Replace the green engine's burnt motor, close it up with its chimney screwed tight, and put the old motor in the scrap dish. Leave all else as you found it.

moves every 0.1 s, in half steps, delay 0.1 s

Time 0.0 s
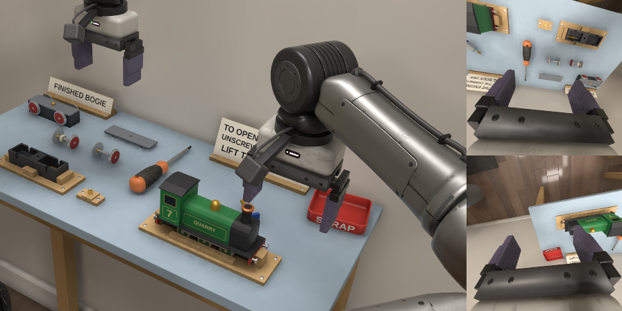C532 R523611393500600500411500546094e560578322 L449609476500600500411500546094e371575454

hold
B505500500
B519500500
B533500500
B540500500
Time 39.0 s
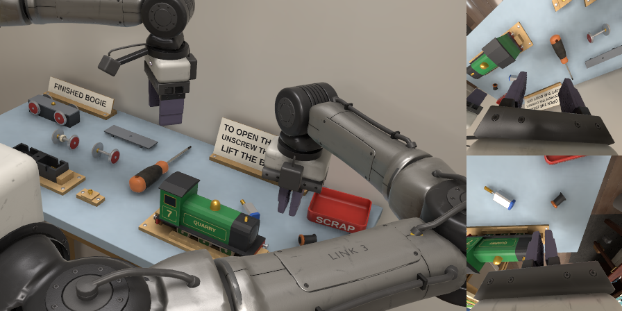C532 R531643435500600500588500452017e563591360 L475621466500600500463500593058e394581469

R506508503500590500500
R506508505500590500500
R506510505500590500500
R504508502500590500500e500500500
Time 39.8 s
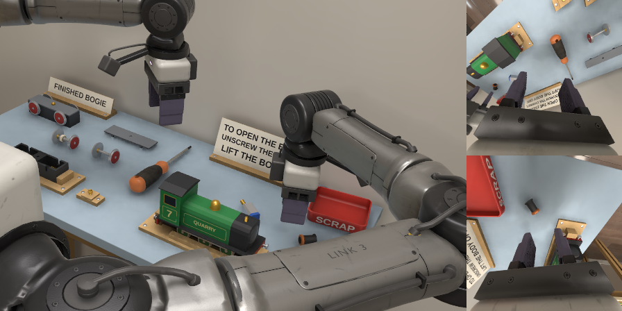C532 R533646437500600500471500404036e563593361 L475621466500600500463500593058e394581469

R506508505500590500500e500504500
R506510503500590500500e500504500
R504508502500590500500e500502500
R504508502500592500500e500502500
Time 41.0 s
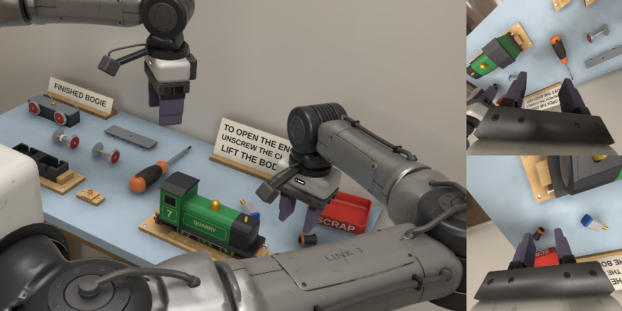C532 R536652439500600500428500569036e562595362 L475621466500600500463500593058e394581469

R506508503500580500500
R504506502500566500500
R502502500500540500500
hold
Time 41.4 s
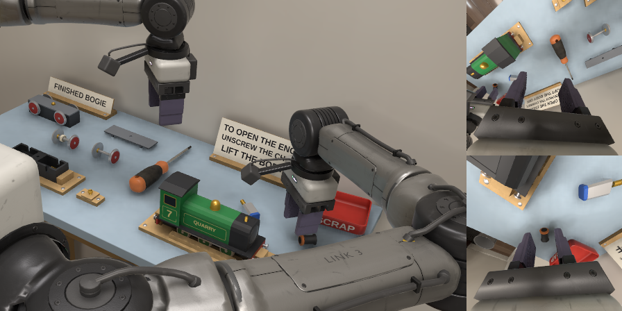C532 R537653439500600500475500597036e562596362 L475621466500600500463500593058e394581469

R500500500
hold
R500502500500500502500
R498512500497500512500
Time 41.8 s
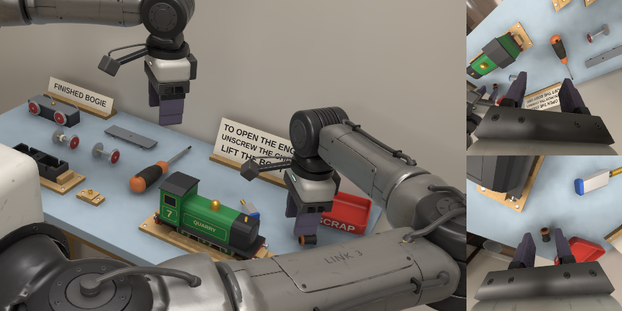C532 R537654439499600500477499597036e562596362 L475621466500600500463500593058e394581469

R496524500496500522500
R494532499493500525500
R494532499493500525500e498518500
R496528500496500516500e498514502
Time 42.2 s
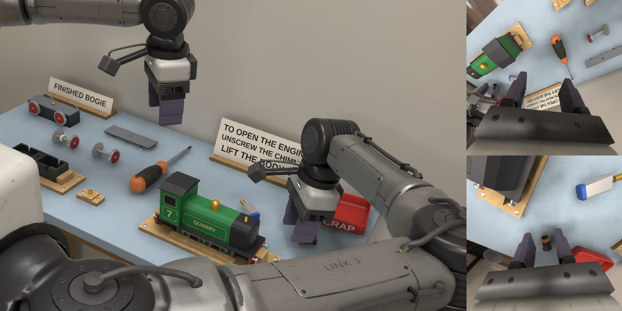C532 R536660439482598496477500597036e562601362 L475621466500600500463500593058e394581469

R498520500
R498516500
R500510500
hold
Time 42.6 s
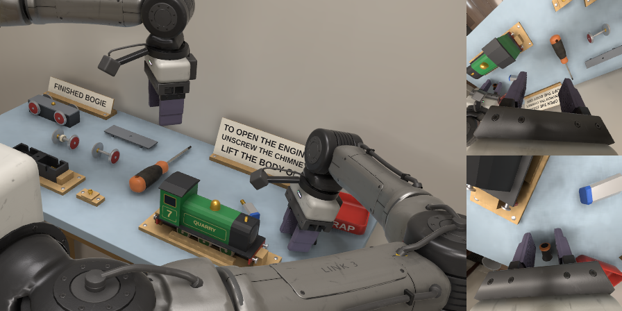C532 R536663439480598495477500597036e562603363 L475621466500600500463500593058e394581469

hold
R500500500
hold
R500500500500500500464
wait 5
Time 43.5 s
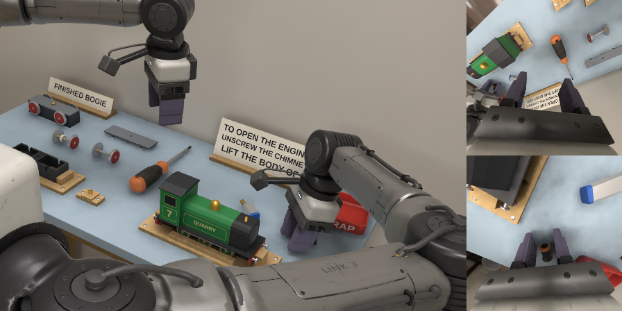C532 R536663439480598496477500597023e562603363 L475621466500600500463500593058e394581469

hold
hold
hold
R500490500
R500478498500500502500
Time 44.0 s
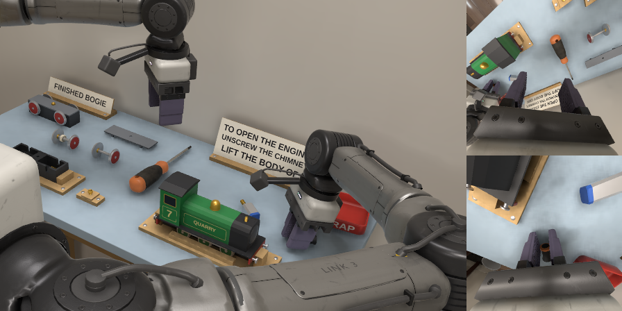C532 R536663439480598495477500597019e562603362 L475621466500600500463500593058e394581469

R502468498499504508500
R504468496496510516500
R507476493495518528500
R507486489494524540500
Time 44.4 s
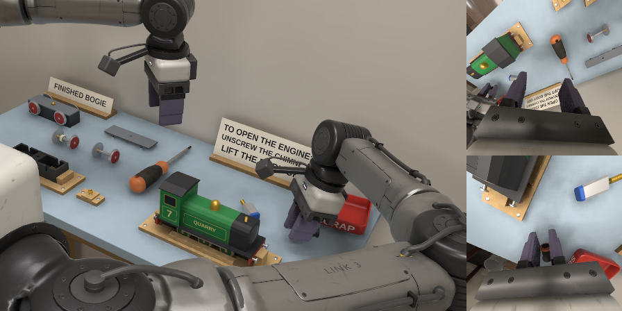C532 R537657438471596495482500598019e563602360 L475621466500600500463500593058e394581469

R509492487495528544500
R509492487499528546500
R511490489501528544500
R511490491503528545500
